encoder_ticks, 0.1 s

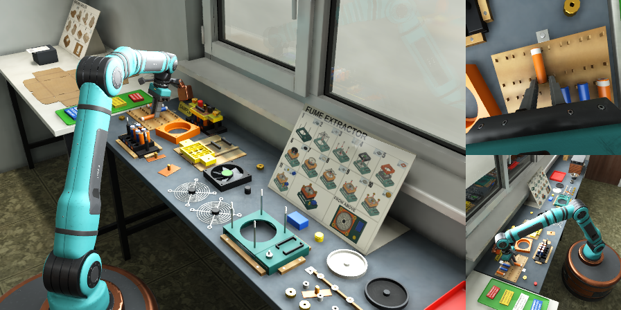R joints -57 30 79 12 85 39, 463 713 24, -30 -9 -95, -28 96 0, 23. Base. Camera 180 -1197 894, 27 83 -49, 95 -32 -2
1395,2384,2949,2183,3014,2488,23,0,0,2048

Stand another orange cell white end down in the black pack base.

1396,2385,2951,2183,3013,2488,0,0,0,2048
